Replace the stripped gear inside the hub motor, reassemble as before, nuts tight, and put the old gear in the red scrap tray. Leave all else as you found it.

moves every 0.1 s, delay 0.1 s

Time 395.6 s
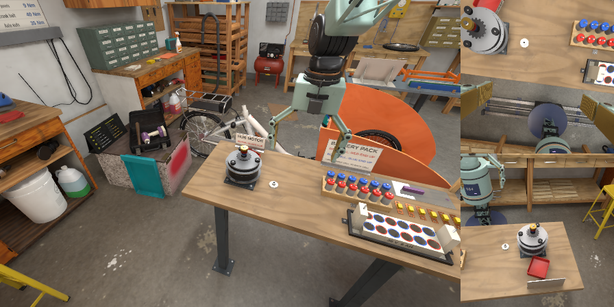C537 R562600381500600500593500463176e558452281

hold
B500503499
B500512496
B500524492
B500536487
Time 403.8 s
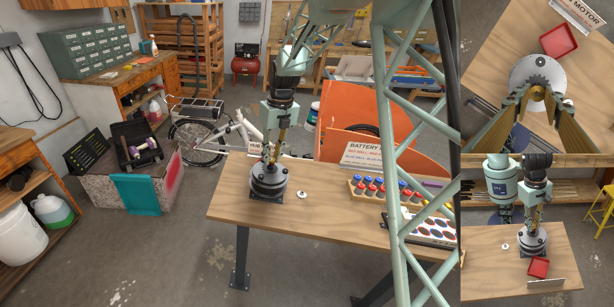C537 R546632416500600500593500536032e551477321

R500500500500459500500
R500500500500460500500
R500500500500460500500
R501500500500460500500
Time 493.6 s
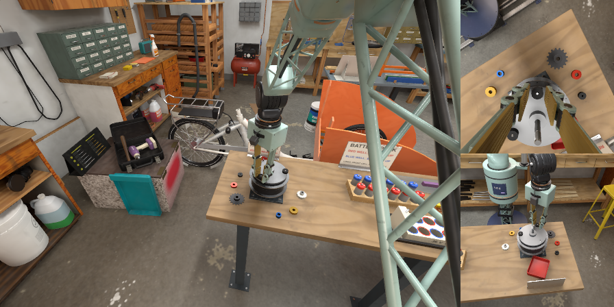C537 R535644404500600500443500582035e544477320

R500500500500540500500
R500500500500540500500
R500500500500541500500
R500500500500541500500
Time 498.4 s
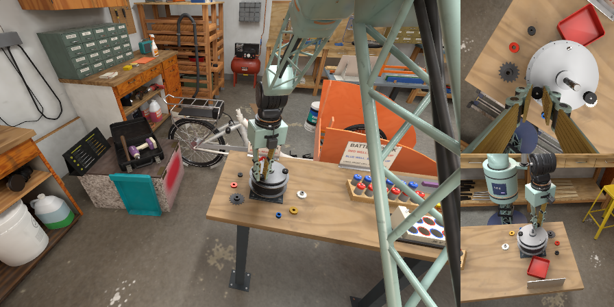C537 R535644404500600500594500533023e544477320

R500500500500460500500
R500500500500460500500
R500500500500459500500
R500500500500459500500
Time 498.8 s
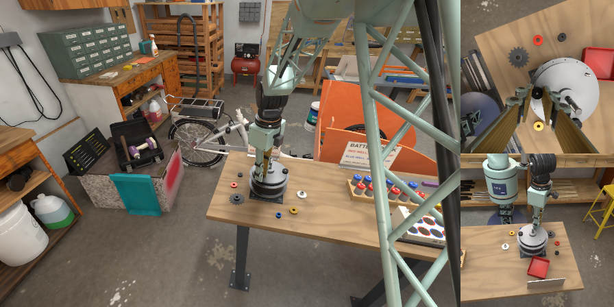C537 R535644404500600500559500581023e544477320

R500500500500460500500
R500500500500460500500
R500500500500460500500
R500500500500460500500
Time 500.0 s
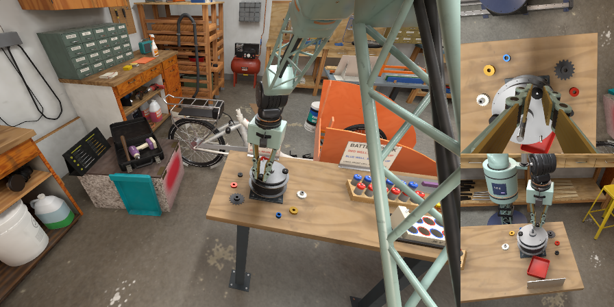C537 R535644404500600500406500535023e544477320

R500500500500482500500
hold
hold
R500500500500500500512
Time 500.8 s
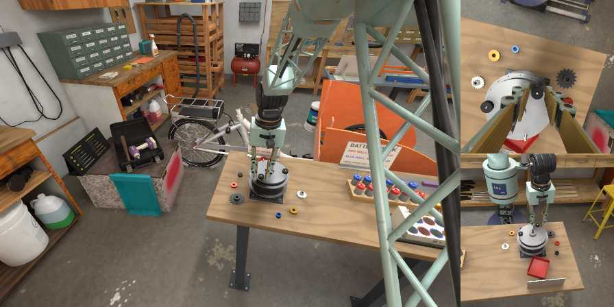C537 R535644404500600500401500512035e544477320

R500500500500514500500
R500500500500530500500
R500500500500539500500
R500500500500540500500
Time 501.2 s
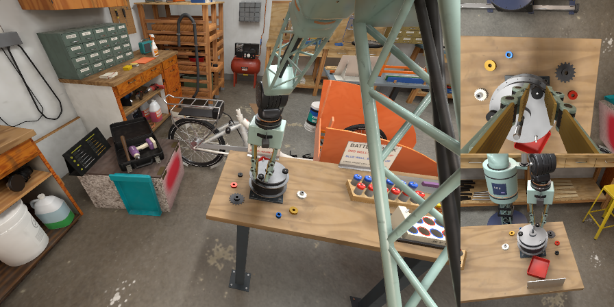C537 R535644404500600500408500540035e544477320

R500500500500541500500
R500500500500541500500
R500500500500540500500
R500500500500540500500
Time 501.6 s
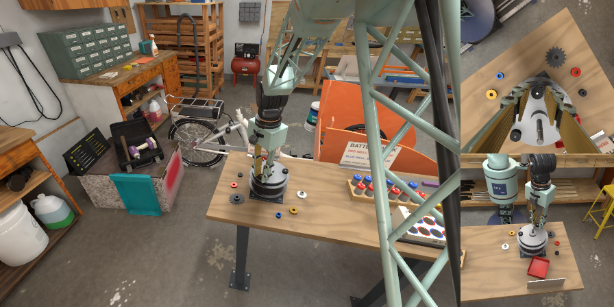C537 R535644404500600500448500586035e544477320

R500500500500540500500
R500500500500540500500
R500500500500540500500
R500500500500541500500
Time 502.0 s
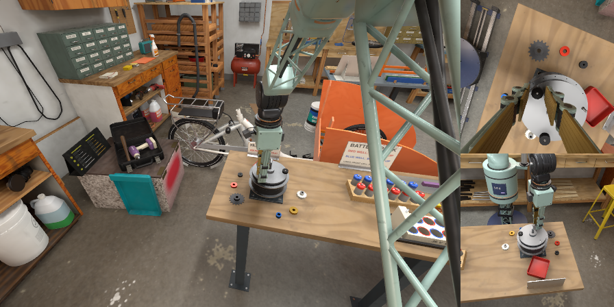C537 R535644404500600500514500599035e544476320

R500500500500541500500
R500500500500540500500
R500500500500540500500
R500500500500540500500
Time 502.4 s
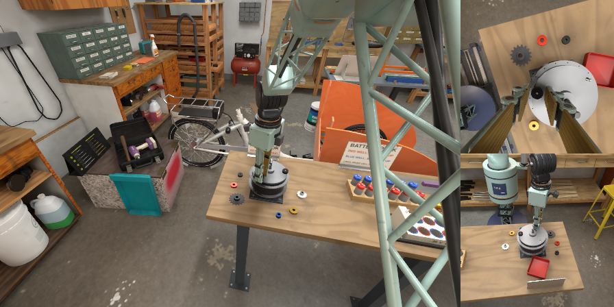C537 R535644404500600500563500578035e544476320

R500500500500540500500
R500500500500540500500
R500500500500541500500
R500500500500541500500
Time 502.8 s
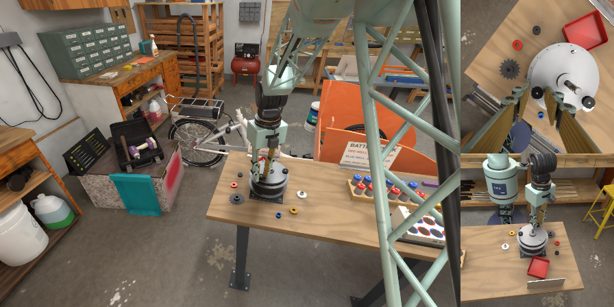C537 R535644404500600500596500528035e544477320

R500500500500540500500
R500500500500540501500
R500500500500540501500
R500500500500540500500
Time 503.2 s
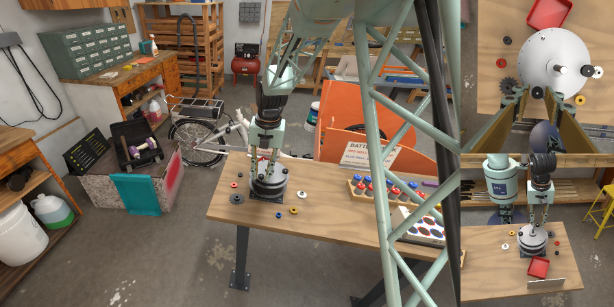C537 R535644404500600500594500467035e544477320

R500500500500540500500
R500500500500540500500
R500500500500540500500
R500500500500541500500
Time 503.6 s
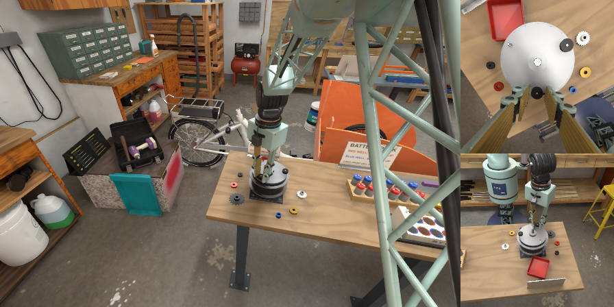C537 R535644404500600500553500415035e544477320

R500500500500541500500
R500500500500540500500
R500500500500537500500
R500500500500523500500
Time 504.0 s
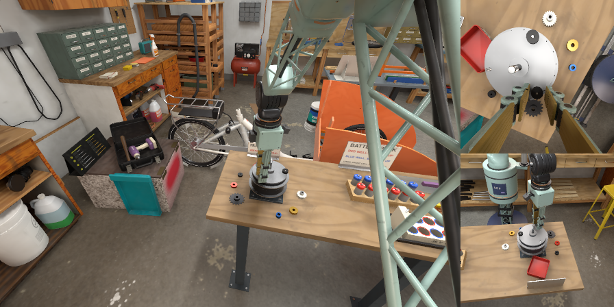C537 R535644404500600500502500400035e544477320

R500500500500508500500
hold
R500500500500500500465
hold
hold
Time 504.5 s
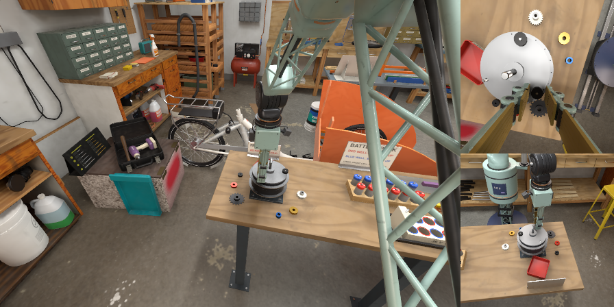C537 R535644404500600500488500401035e544477320

hold
hold
hold
R500500500500497500500
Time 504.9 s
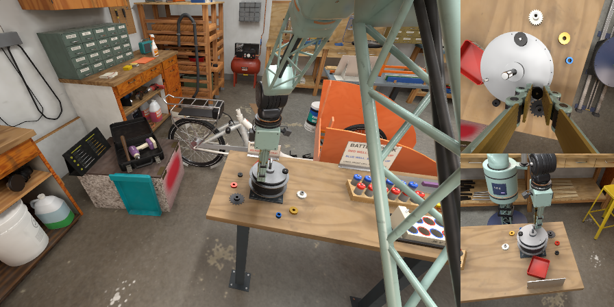C537 R535644404500600500488500401023e544477320

R500500500500483500500
R500500500500467500500
R500500500500460500500
R500500500500460500500
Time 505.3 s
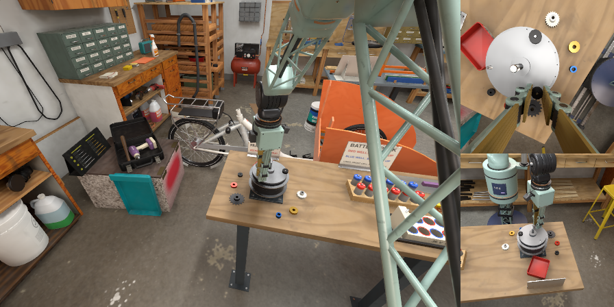C537 R535644404500600500521500402023e544477320

R500500500500460500500
R500500500500459500500
R500500500500460500500
R500500500500460500500
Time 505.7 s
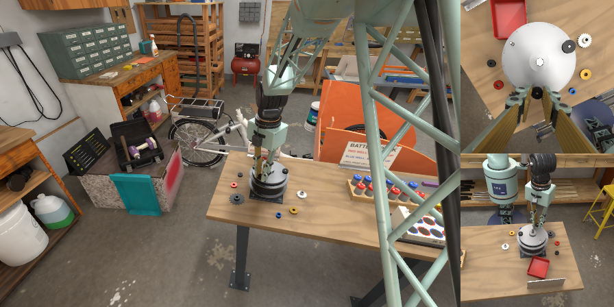C537 R535644404500600500573500432023e544477320

R500500500500459500500
R500500500500459500500
R500500500500460500500
R500500500500460500500
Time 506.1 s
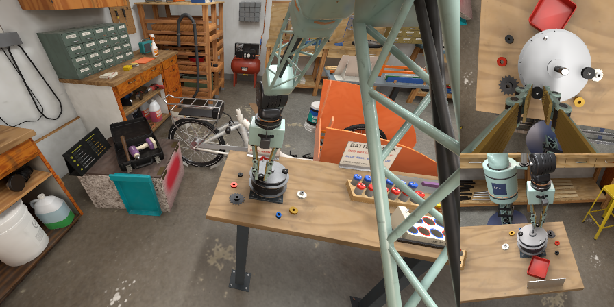C537 R535644404500600500599500487023e544477320

R500500500500460500500
R500500500500460500500
R500500500500460500500
R500500500500459500500
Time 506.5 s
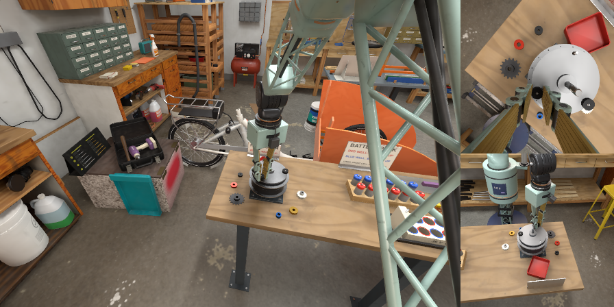C537 R535644404500600500589500545023e544477320

R500500500500459500500
R500500500500460500500
R500500500500460500500
R500500500500460500500
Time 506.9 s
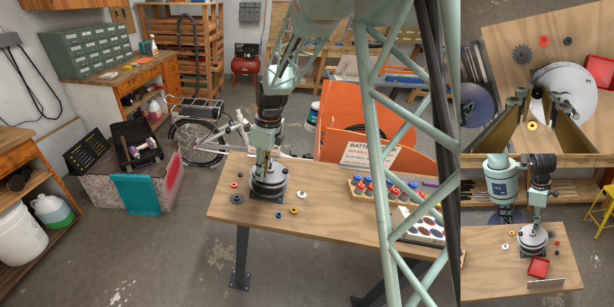C537 R535644404500600500547500588023e544477320

R500500500500459500500
R500500500500459500500
R500500500500460500500
R500500500500460500500
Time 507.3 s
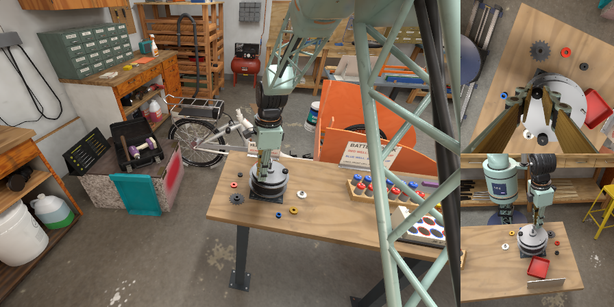C537 R535644404500600500487500599023e544477320

R500500500500460500500
R500500500500460500500
R500500500500460500500
R500500500500459500500
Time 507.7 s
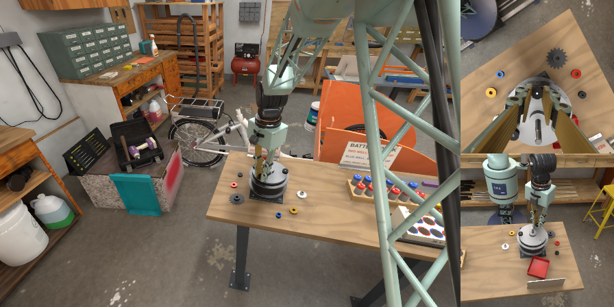C537 R535644404500600500433500574023e544477320

R500500500500459500500
R500500500500460500500
R500500500500465500500
R500500500500480500500
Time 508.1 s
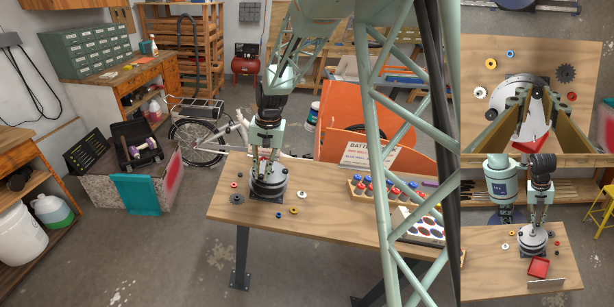C537 R535644404500600500403500523023e544477320

hold
hold
R500500500500500500512
hold
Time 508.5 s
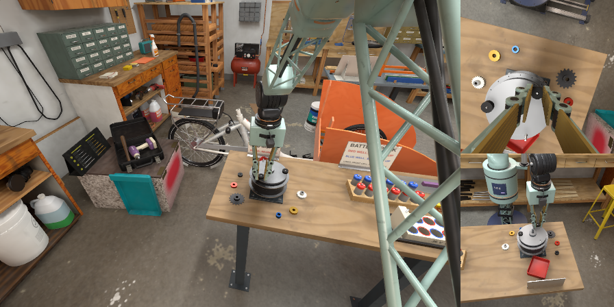C537 R535644404500600500401500512023e544477320

hold
hold
hold
R500500500500512500500
R500500500500529500500
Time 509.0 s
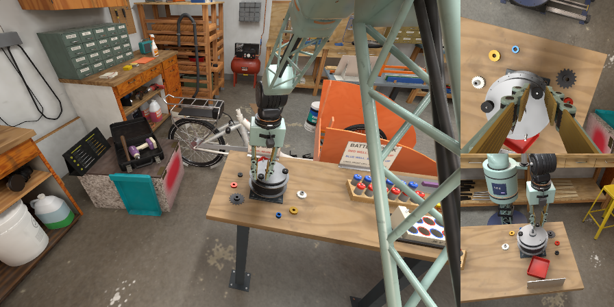C537 R535644404500600500401500514035e544477320

R500500500500539500500
R500500500500541500500
R500500500500540500500
R500500500500540500500
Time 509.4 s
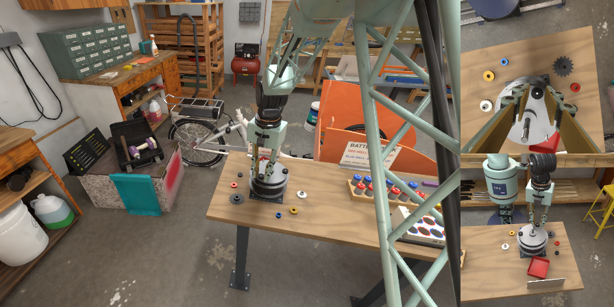C537 R535644404500600500419500559035e544477320

R500500500500540500500
R500500500500540500500
R500500500500540500500
R500500500500540500500
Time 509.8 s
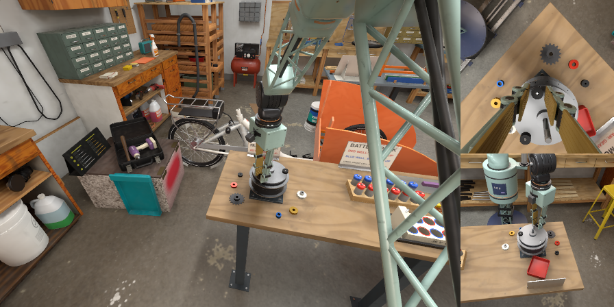C537 R535644404500600500467500595035e544477320

R500500500500540500500
R500500500500541500500
R500500500500541500500
R500500500500540500500
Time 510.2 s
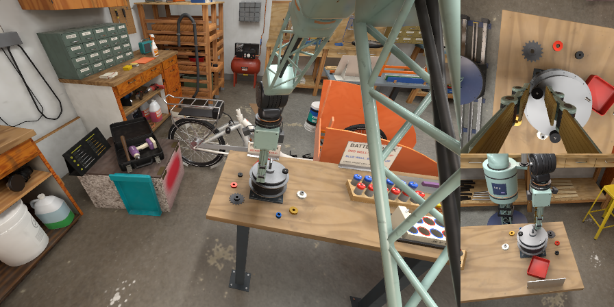C537 R535644404500600500528500596035e544476320

R500500500500540500500
R500500500500540500500
R500500500500540500500
R500500500500540500500
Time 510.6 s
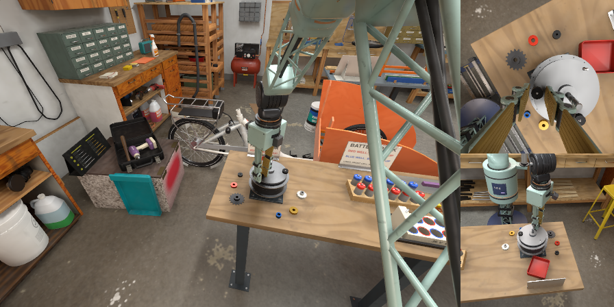C537 R535644404500600500578500563035e544476320

R500500500500541500500
R500500500500541500500
R500500500500540500500
R500500500500540500500
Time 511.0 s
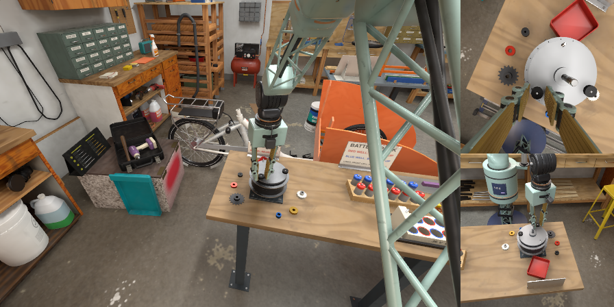C537 R535644404500600500600500506035e544476320

R500500500500540500500
R500500500500540500500
R500500500500540501500
R500500500500540501500
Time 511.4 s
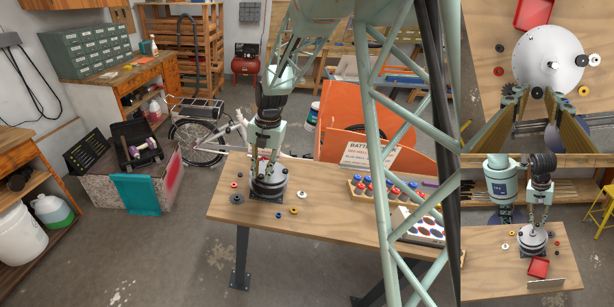C537 R535644404500600500585500448035e544476320

R500500500500540500500
R500500500500541500500
R500500500500541500500
R500500500500540500500
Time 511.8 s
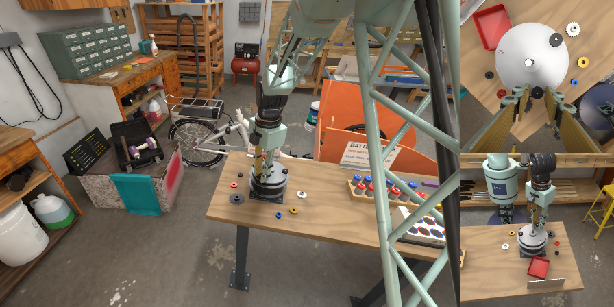C537 R535644404500600500540500408035e544476320

R500500500500538500500
R500500500500525500500
hold
R500500500500501500500
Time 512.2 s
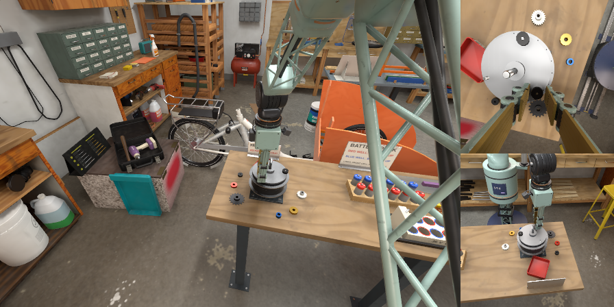C537 R535644404500600500489500401035e544477320

R500500500500500500465
hold
hold
hold
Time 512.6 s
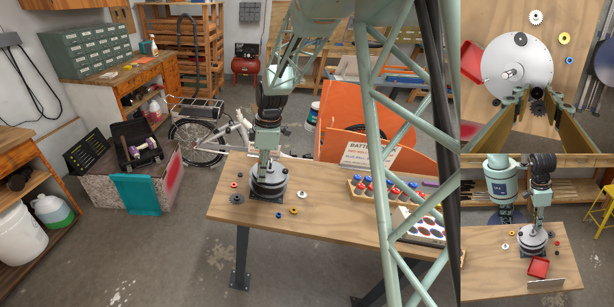C537 R535644404500600500488500401027e544476320

hold
hold
R500500500500498500500
R500500500500484500500
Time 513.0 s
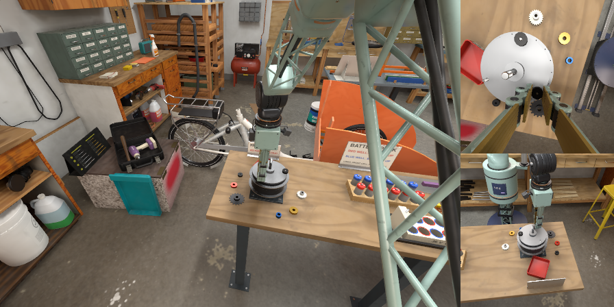C537 R535644404500600500488500401023e544477320

R500500500500469500500
R500499500500461500500
R500499500500460500500
R500499500500460500500
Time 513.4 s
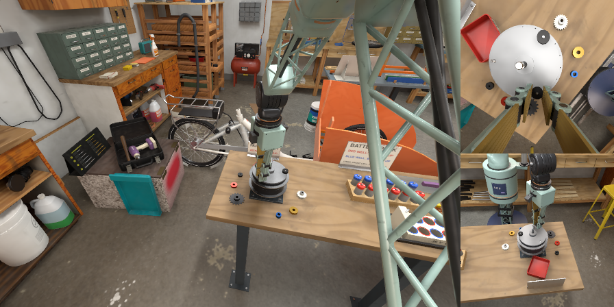C537 R535644404500600500534500406023e544477320

R500499500500460500500
R500499500500459500500
R500499500500459500500
R500499500500460500500
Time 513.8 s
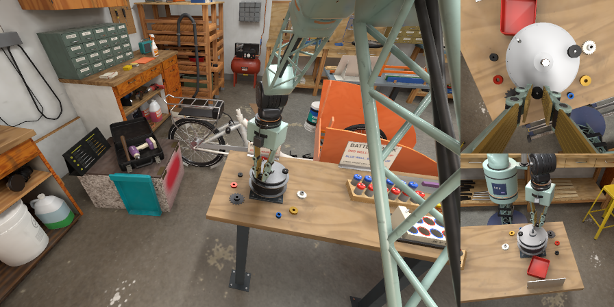C537 R535644404500600500582500443023e544477320

R500499500500460500500
R500499500500459500500
R500499500500459500500
R500499500500460500500
